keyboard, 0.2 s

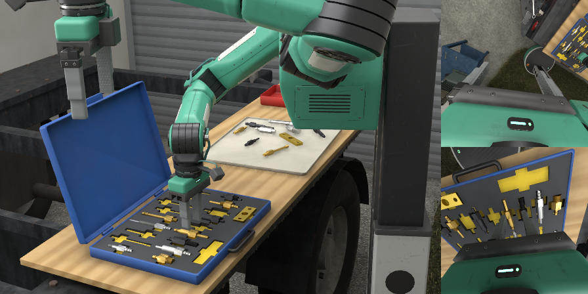R -96 746 1422, 0 100 0, -52 0 -86, 36. L -193 278 915, 0 100 0, 15 0 99, 110. Base. Camera 827, -1 37 93, 100 4 0

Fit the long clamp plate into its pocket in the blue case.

R> d19 r1 w43 e2 L> w1
